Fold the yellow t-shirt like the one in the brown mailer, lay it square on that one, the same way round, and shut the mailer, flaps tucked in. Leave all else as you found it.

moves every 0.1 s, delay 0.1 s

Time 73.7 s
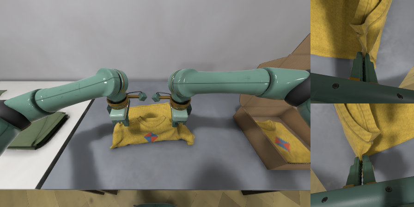C545 R522593313500600500503500600005e592534298 L469595313501600501503501400002e400552293 E500545

R500491494 L499490493
L500496497499501501500
R500499499 L500500499
hold
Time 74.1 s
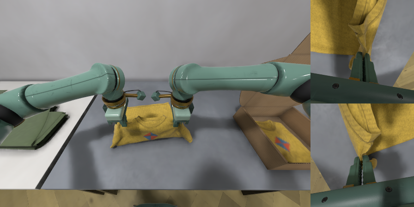C545 R522591312500600500500500600005e592532298 L469593311500600500501500400002e400550293 E500545

R500499499500499499500
hold
hold
hold
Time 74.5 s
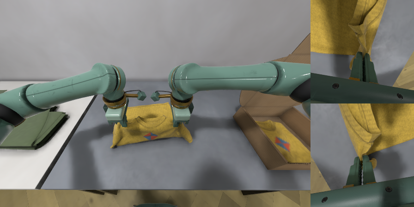C545 R522591312500600500499500600005e592532298 L469593311500600500501500400002e400550293 E500545

hold
hold
B495500500
B482500500
B466500500
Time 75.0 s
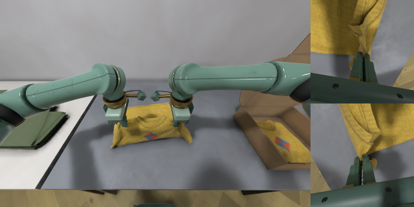C545 R522591311500600500499500600005e592532297 L469593310500600499501499400002e400550291 E500545

B456500500
B455500500
B463500500
B478500500
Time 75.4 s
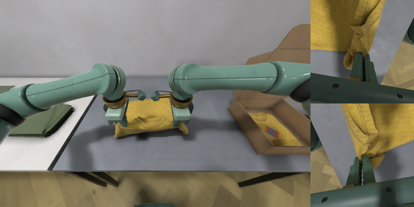C545 R522591312500600501499499600005e592532298 L469593311500600500501500400002e400550292 E500545

hold
hold
hold
hold
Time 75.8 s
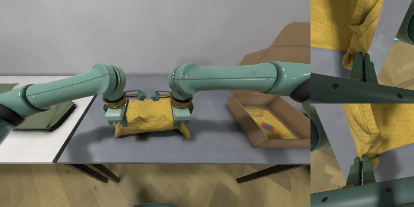C545 R522591311500600500499500600005e592532298 L469593311500600499501499400002e400550292 E500545

hold
hold
hold
hold
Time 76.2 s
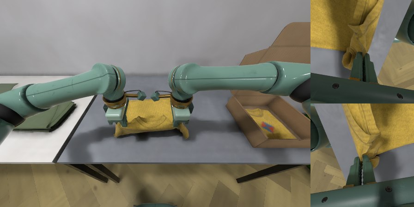C545 R522591312500600500499500600005e592532298 L469593311500600500501500400002e400550293 E500545

R500504496502499500500 L500504494502499500500
R500509494504498500500 L499509490504498500500
R500512492505497500500 L499512488505497500500
R500511492505497500500 L499511488505497501500
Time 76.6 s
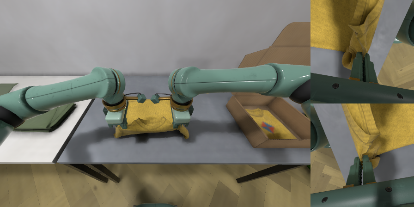C545 R521594310500600505497495600005e592534298 L469596308500600504504504400002e398552292 E500545

R500511492505497501500 L499511488505497501500
R500511493504497501500 L499511488505497500500
R501511493504497500500 L499512488504498500500
R500511492505497500500 L499511488504498500500
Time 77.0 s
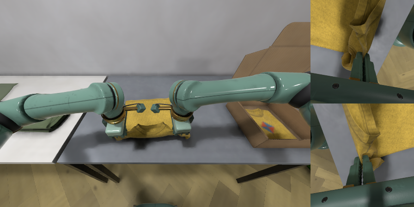C545 R521599307499599510493490599005e593537298 L468600303499599511508511401002e397555290 E500545

R500511492504498501500 L500511489504498501500
R501510493503499501500 L500510491504499501500
R501510493503499500500 L500510493
R501510493503499500500 L500511493502500500500
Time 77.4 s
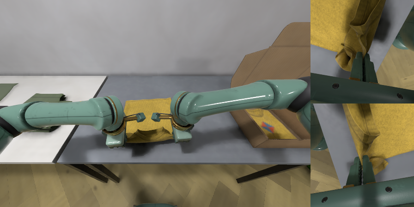C545 R522604304498599516491484598005e594541298 L468605299498599516509516402002e397558289 E500545

R501510493503499500500 L500511493503499500500
R501510493503500500500 L500510492504499501500
R501510493503500500500 L501510492503500501500
R501510493503500501500 L501510493503500500500e502512496
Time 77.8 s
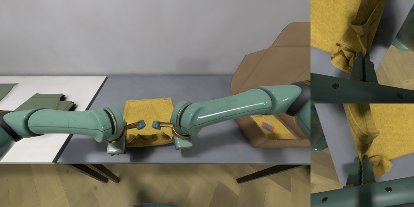C545 R522609301498598521490479597005e594544297 L468610296498598520510520403002e397562288 E500545

R501510493503499501500 L500510493503500500500e501513495
R501510493503499500500 L500510493503500501500
R501510493 L500510493503500501500
R501509493502500500500 L500510493503499500500
